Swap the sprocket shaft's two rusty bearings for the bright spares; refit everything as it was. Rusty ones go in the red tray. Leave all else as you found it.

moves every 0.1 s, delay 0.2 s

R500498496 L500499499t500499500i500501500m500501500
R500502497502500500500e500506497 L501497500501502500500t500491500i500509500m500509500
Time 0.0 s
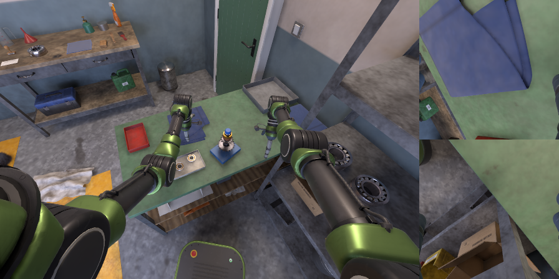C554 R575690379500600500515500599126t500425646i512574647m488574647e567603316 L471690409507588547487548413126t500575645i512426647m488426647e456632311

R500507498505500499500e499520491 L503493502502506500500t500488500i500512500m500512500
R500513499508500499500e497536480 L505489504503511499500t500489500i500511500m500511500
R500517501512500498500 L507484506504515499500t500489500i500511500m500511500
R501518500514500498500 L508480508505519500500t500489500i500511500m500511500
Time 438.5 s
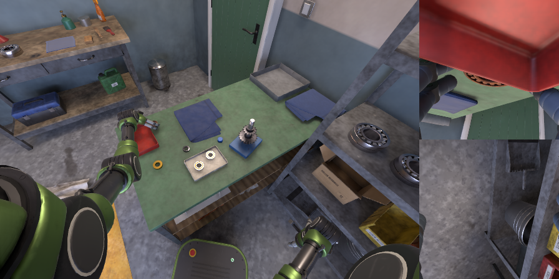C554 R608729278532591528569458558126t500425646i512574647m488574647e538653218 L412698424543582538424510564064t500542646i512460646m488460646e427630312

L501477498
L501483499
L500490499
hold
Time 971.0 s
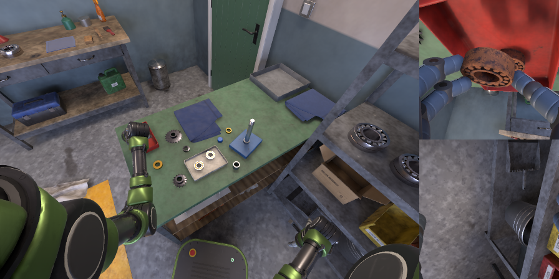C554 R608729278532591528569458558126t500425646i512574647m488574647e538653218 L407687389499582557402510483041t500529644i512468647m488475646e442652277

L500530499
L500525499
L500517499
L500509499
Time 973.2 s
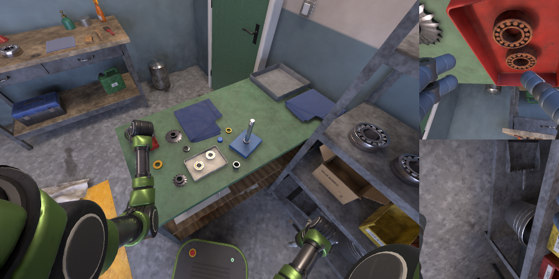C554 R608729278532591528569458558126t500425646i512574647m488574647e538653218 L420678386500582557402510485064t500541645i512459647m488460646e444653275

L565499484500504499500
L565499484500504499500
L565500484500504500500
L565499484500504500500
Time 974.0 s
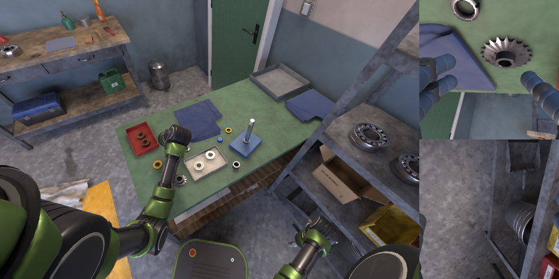C554 R608729278532591528569458558126t500425646i512574647m488574647e538653218 L460678377504582557401510493064t500541645i512459647m488460646e452655267

L564499484500504500500
L564500484500504500500
L564503485
L557513486500503499500
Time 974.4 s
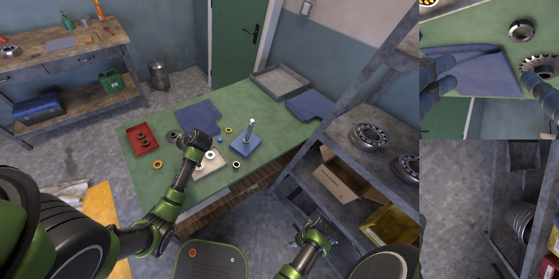C554 R608729278532591528569458558126t500425646i512574647m488574647e538653218 L481678372506582557401510497064t500541645i512459647m488460646e456654268

L546522488
L529527492500502499500
L515525496
L504518498
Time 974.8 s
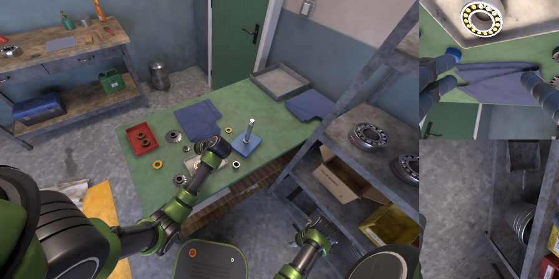C554 R607729278532591528569458558126t500425646i512574647m488574647e537653218 L498683369508582557401510499064t500541645i512459647m488460646e460653269

hold
hold
hold
hold
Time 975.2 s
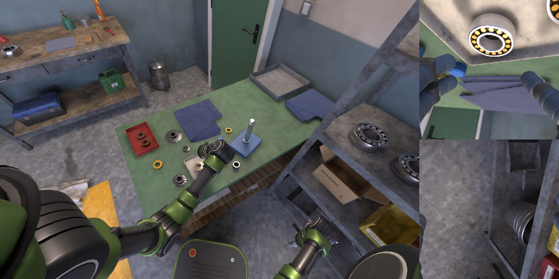C554 R608729278532591528569458558126t500425646i512574647m488574647e538653218 L499688368509582557401511500064t500541645i512459647m488460646e460653268

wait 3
L499500499
hold
hold
L501507499
L503514498
L504521498
L503523499
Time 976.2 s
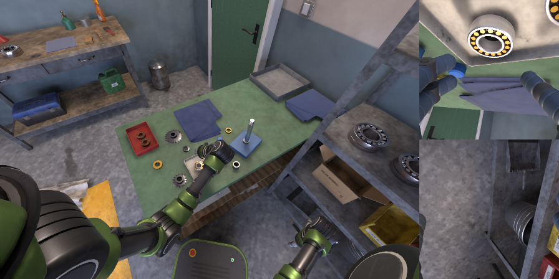C554 R607729278532591528569458558126t500425646i512574647m488574647e538653218 L499689368509582557401511500064t500541645i512459647m488460646e460654268

L501520499
L500516499
L499509499
hold
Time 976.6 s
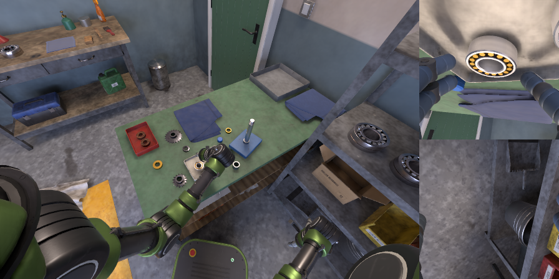C554 R607729278532591528569458558126t500425646i512574647m488574647e538653218 L500697368509582557401511500064t500541645i512459647m488460646e460654268

hold
Lt500501500
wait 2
Lt500492500i500508499m500508500
Lt500488500i500512499m500512500
Li500512500m500511500
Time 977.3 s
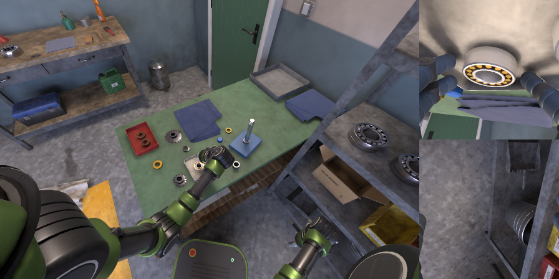C554 R607729278532591528569458558126t500425646i512574647m488574647e538653218 L500698368509582557401510500064t500541645i512459647m488460646e460654268

Lt500494499i500505500m500505500
Lt500485496i500512498m500510498
Lt500475492i500520495m500517495
L500494499t500474491i500522494m500518495
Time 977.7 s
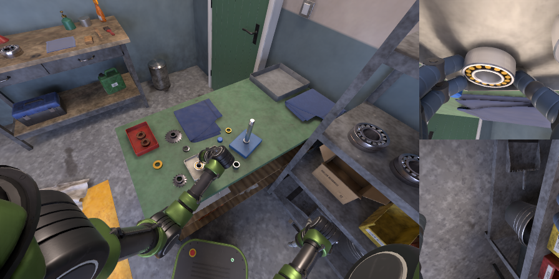C554 R608729278532591528569458558126t500425646i512574647m488574647e538653218 L500698368509582557401511500043t500531645i512468647m488472646e460654268

L500486499t500474490i500526492m500516495
L500471500t500475492i500526493
L500455500t500477493i500525493m500515496
L500442500
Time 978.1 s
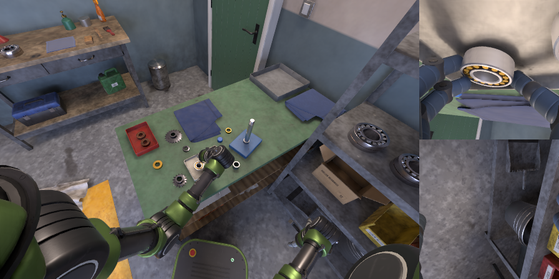C554 R608729278532591528569458558126t500425646i512574647m488574647e538653218 L500696368509582557401511500040t500528644i512467647m488475646e460654268

L501434500500501500500t500478493m500514496
L506433502500502500500i500524494
L513434504500504500500t500480494i500523494m500513496
L523438508500506500500m500512496
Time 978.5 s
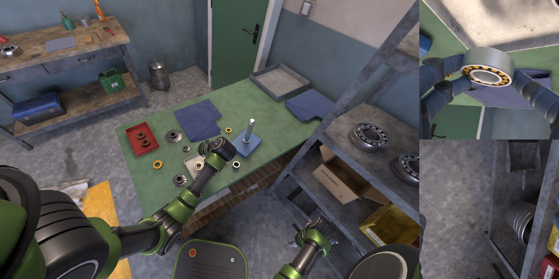C554 R607729278532591528569458558126t500425646i512574647m488574647e538653218 L500678368509582557401511501040t500528644i512467647m488475646e463652271

L533444513500509500500t500481494
L542453517500512500500i500522494
L550462520500514500500t500481495
L554468521500516500500
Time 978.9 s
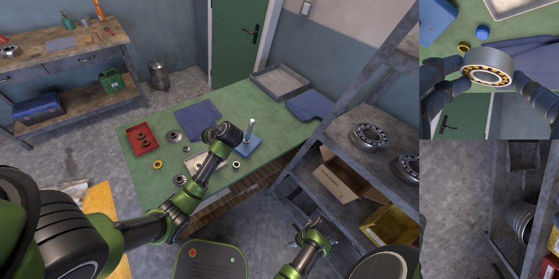C554 R607729278532591528569458558126t500425646i512574647m488574647e538653218 L508658371513582556401511508040t500528644i512467647m488475646e471648280

L556471522500516500500
L557473522500517500500
L557473522501517500500m500511497
L556478522501516499500
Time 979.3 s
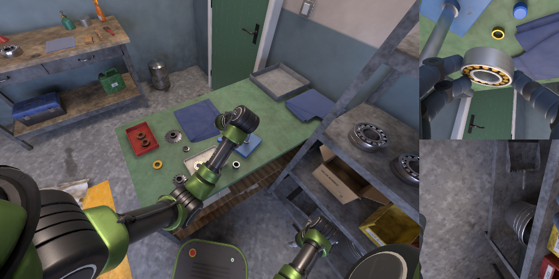C554 R607729278532591528569458558126t500425646i512574647m488574647e537653218 L529647380524582552404510527040t500529644i512467647m488475646e482640289

L555485521501516499500t500482495i500521494m500510497
L544496517500513499500
L527508511
L511513504
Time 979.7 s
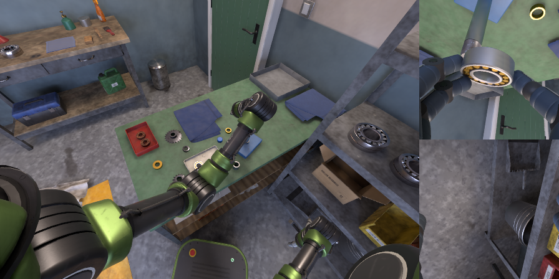C554 R607729278532591528569458558126t500425646i512574647m488574647e537653218 L547642387532582547411510544040t500529644i512467647m488475646e491631296

L502511500
hold
hold
hold
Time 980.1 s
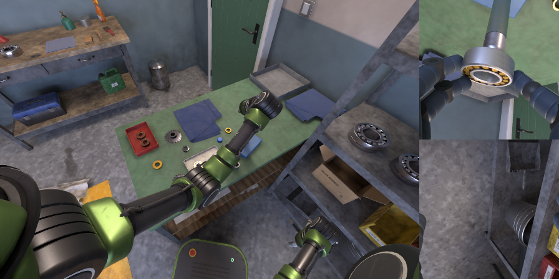C554 R607729278532591528569458558126t500425646i512574647m488574647e537653218 L550645388534582546412511546040t500529644i512467647m488475646e491630296

hold
Lt500484496m500507498
L497500500501500497500
L496502501501500495500i500520495m500506498
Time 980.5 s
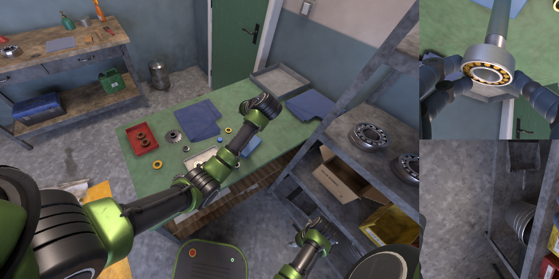C554 R607729278532591528569458558126t500425646i512574647m488574647e537653218 L550646388534582546412511546039t500529644i512467647m488476646e491630296

L496504501501500494500t500484496
L498505501501500496500t500485496
L498506500
L498507499501500499500
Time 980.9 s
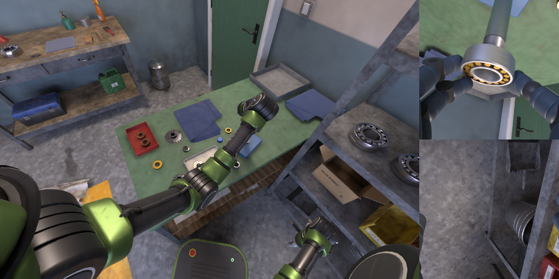C554 R607729278532591528569458558126t500425646i512574647m488574647e537653218 L550647389539580547413515547039t500529645i512468647m488477646e489632296

L498505499
hold
L499500499500500499500
hold
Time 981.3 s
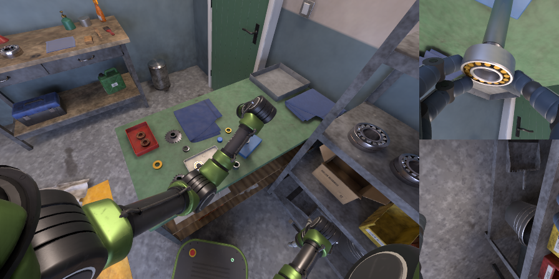C554 R607729278532591528569458558126t500425646i512574647m488574647e537653218 L550649389539579547413515547039t500529645i512468647m488477646e488633295

hold
hold
L499507499
L499517499
L499528499
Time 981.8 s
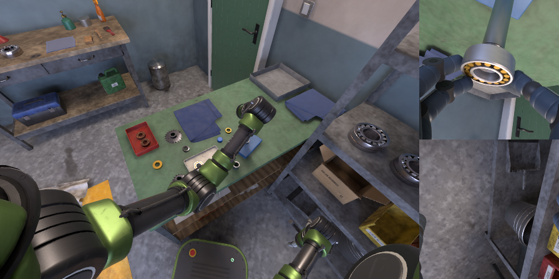C554 R607729278532591528569458558126t500425646i512574647m488574647e537653218 L550650389540579547413516547039t500529645i512468647m488477646e488633295

L499535499
L498540499
L498541499
L498542499
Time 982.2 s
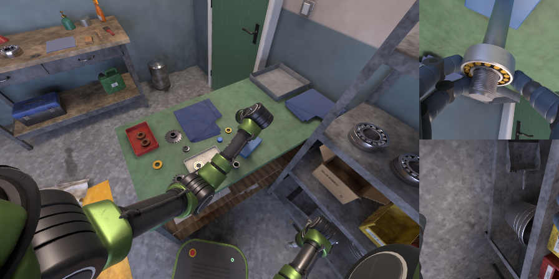C554 R607729278532591528569458558126t500425646i512574647m488574647e537653218 L550660389539579547413516547039t500529645i512468647m488477646e486636293

L499542498
L499542498
L499540499
L498536499
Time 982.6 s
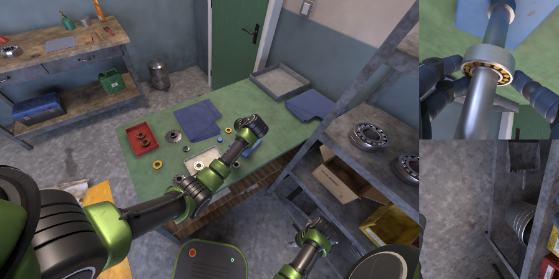C554 R607729278532591528569458558126t500425646i512574647m488574647e537653218 L550676389539579547413516547039t500529645i512468647m488477646e485637291

L498530499
L498522499
L499515499
L499508499
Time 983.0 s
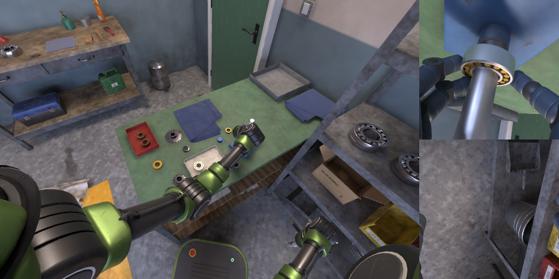C554 R607729278532591528569458558126t500425646i512574647m488574647e537653218 L550686389540579547413516547039t500529645i512467647m488477646e484638291

Lm500505499
hold
hold
Lt500493499i500511498m500502500
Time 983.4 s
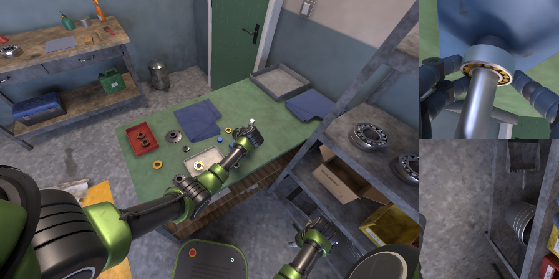C554 R607729278532591528569458558126t500425646i512574647m488574647e537653218 L550688389540579547413516547039t500529645i512467647m488477646e484638291

Lt500501500i500501500m500500499
L499499499t500502500i500499500m500498500
L499497499t500503500i500498500m500497500
L499489499t500503500i500497500m500496500
L499478499t500508500i500492500m500488500
L499467499i500494500m500488501
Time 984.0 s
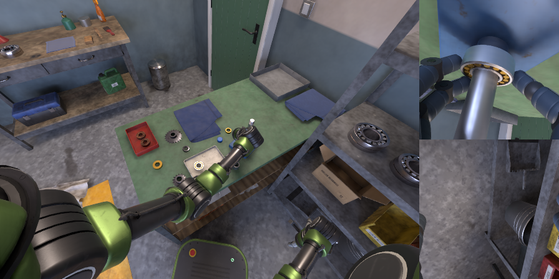C554 R607729278532591528569458558126t500425646i512574647m488574647e537653218 L550687389539579547413516547045t500532645i512465647m488475646e484638291

L499459499t500505501i500498500
L499455499i500502500
L499453500i500502500m500498500
L499453500
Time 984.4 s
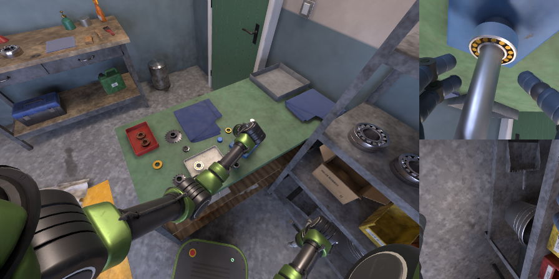C554 R607729278532591528569458558126t500425646i512574647m488574647e537653218 L550677389540579547413516547060t500539645i512460647m488463647e485638291

L499453500
L499453499
L499453499
L499453499
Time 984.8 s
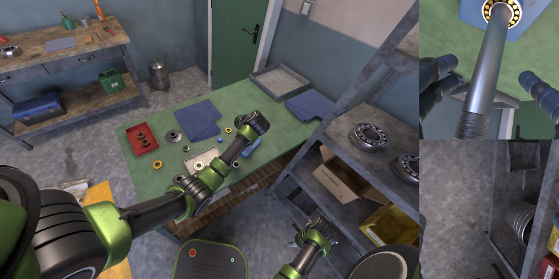C554 R607729278532591528569458558126t500425646i512574647m488574647e537653218 L550662389540579547413516547060t500539646i512461647m488462647e486636293

L497454502
L486462513499500501500
L473473526499501502500
L462490538498502502500
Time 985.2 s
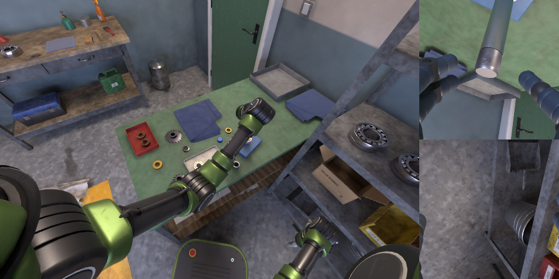C554 R607729278532591528569458558126t500425646i512574647m488574647e537653218 L549647389540579547413516547060t500539646i512461647m488462647e489632296

L457507544
L457524543498501502500
L461536539499501502500
L469547530499501501500
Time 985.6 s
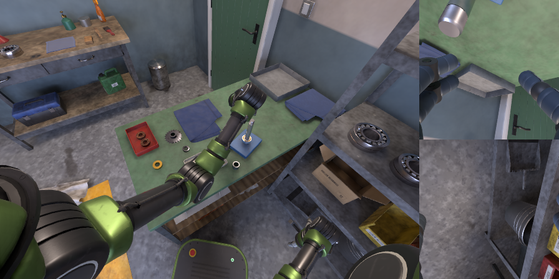C554 R607729278532591528569458558126t500425646i512574647m488574647e537653218 L538645401539581545413515548060t500539646i512461647m488462647e484629304

L477556522
L485563512
L492566506
L496565501
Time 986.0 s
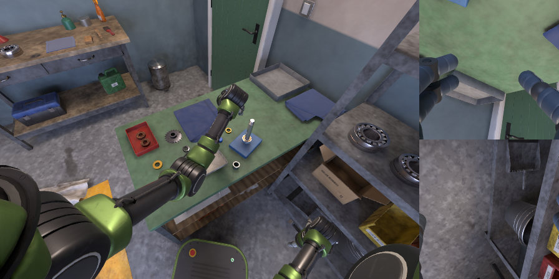C554 R607729278532591528569458558126t500425646i512574647m488574647e537653218 L529660411538582543414515549060t500539646i512461647m488462647e479630306

L498561499
L499550498
L499537498
L500521499
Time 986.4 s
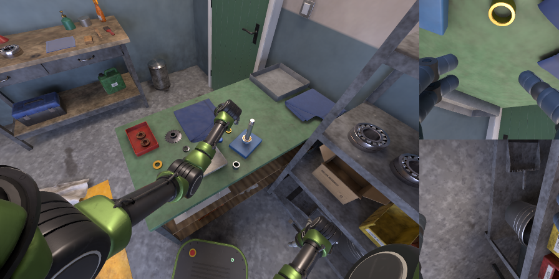C554 R607729278532591528569458558126t500425646i512574647m488574647e537653218 L527682413538582543414515549060t500539646i512461647m488462647e478631305

hold
L500502499
hold
L499499499
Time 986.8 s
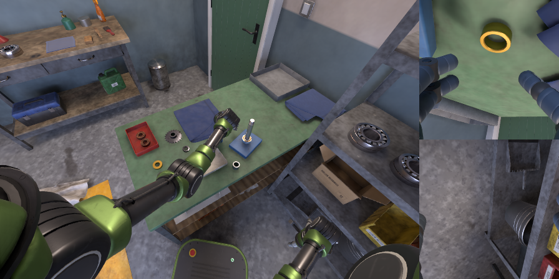C554 R607729278532591528569458558126t500425646i512574647m488574647e537653218 L527689412538582543414515548060t500539646i512461647m488462647e478631305

hold
L499503499t500495500i500505500m500505500
L500510499
L501518499i500505500m500505500
L500522498t500496499i500503499
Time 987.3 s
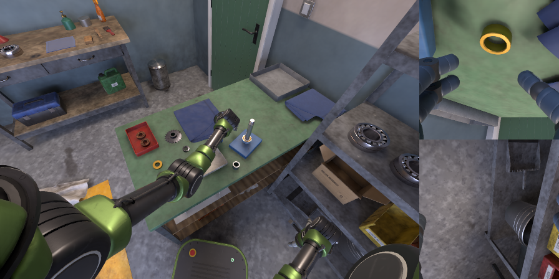C554 R607729278532591528569458558126t500425646i512574647m488574647e537653218 L527691412538582543414514549054t500536646i512464647m488465647e479631305

L500521498500501501500t500489497i500509498m500509498
L499518498t500499500i500501500m500501500
L499512499t500503501
hold
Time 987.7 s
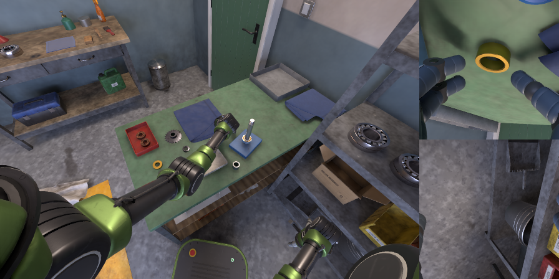C554 R607729278532591528569458558126t500425646i512574647m488574647e537653218 L528698412538582543414514549041t500528644i512470646m488471646e480629307

hold
hold
hold
Lt500492500i500508500m500509500
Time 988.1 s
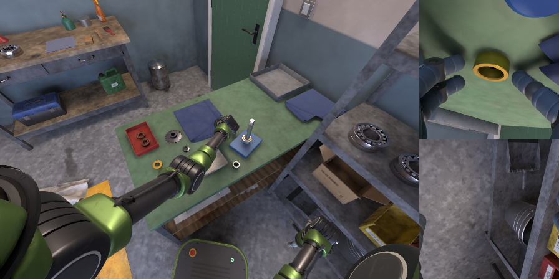C554 R607729278532591528569458558126t500425646i512574647m488574647e537653218 L528699413538582543414514549046t500532645i512468647m488468647e480629308

Lt500498500i500502500m500502500
Lt500492499i500506499m500506499
Lt500485496i500512497m500512497
Lt500480494i500515496m500516496
Lt500484494i500514496
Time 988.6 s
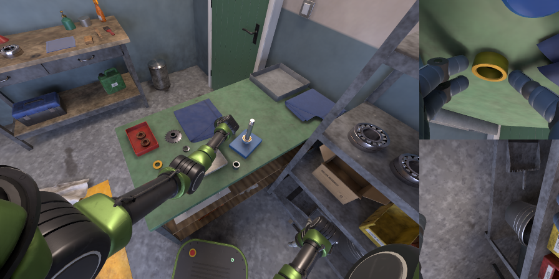C554 R607729278532591528569458558126t500425646i512574647m488574647e537653218 L528699412537582543414513549035t500526645i512473646m488474646e480629307

Lt500491497i500513497m500505499
Lt500492498
L499494499
L499485499
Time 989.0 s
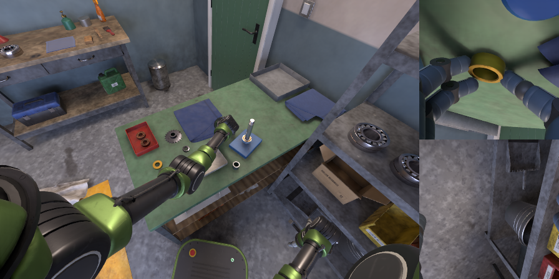C554 R607729278532591528569458558126t500425646i512574647m488574647e537653218 L528699412538582543414514549024t500520643i512474646m488482645e480629307

L500470499
L500455499
L500443499
L499436499t500489497i500514497m500505499
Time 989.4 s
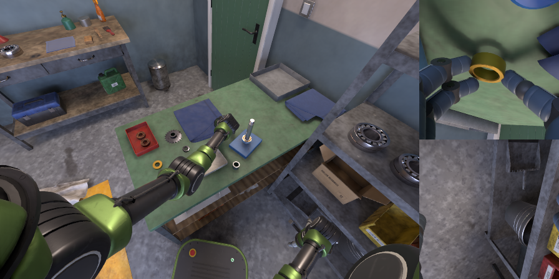C554 R607729278532591528569458558126t500425646i512574647m488574647e537653217 L528694412538582543414514549025t500521644i512475646m488483645e479631305

L499432499t500487496i500515496m500506498
L500431498t500485495i500517495m500508497
L503432495i500518495m500509497
L509433490
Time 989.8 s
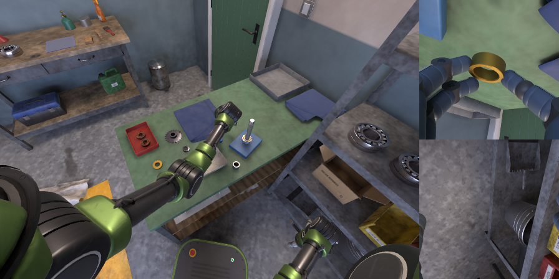C554 R607729278532591528569458558126t500425646i512574647m488574647e537653218 L528674412538582543414514549024t500520644i512475646m488483645e479631305

L516438481
L524445472
L532455464
L538465458
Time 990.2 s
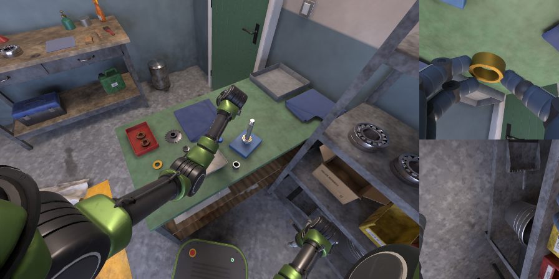C554 R607729278532591528569458558126t500425646i512574647m488574647e537653217 L531652409538582543414514549024t500520644i512475647m488483645e482629305

L540477456
L540489456
L532501463
L520512476
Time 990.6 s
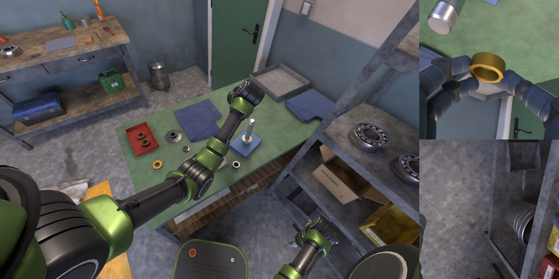C554 R607729278532591528569458558126t500425646i512574647m488574647e537653218 L545641394538582543414514549024t500520644i512475647m488483645e489629301

L508515489t500488496i500516495m500507497
L502512496500501499500t500491498i500514496m500505498
hold
hold
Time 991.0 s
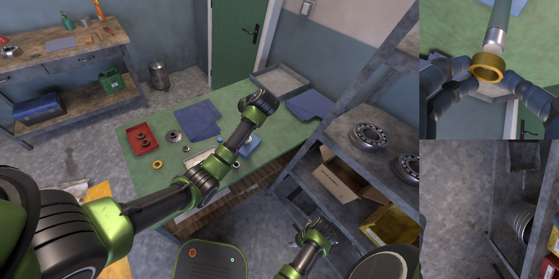C554 R607729278532591528569458558126t500425646i512574647m488574647e537653218 L550645388538582543414514549024t500520644i512475647m488483645e490631297

hold
hold
L498500500499500500500
L497502501497500500500t500492497i500513496m500504498
L496503501496500500500
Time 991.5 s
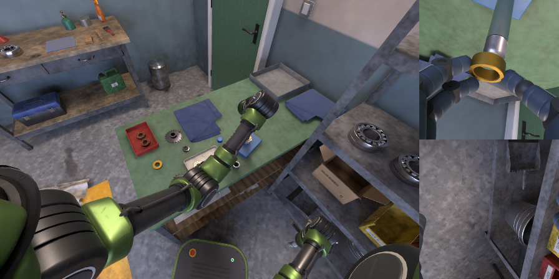C554 R607729278532591528569458558126t500425646i512574647m488574647e537653218 L550646388538582543414514550024t500521645i512475647m488483645e490631297

L496505501
L497506500t500490497
L498507499
L499506499
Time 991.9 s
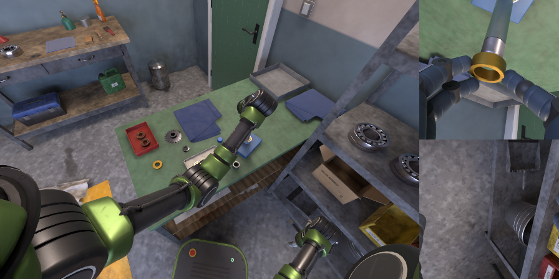C554 R607729278532591528569458558126t500425646i512574647m488574647e537653218 L550647389538583540414516549025t500521645i512475646m488483645e490630298

hold
Lt500489497i500515496m500503500
hold
hold
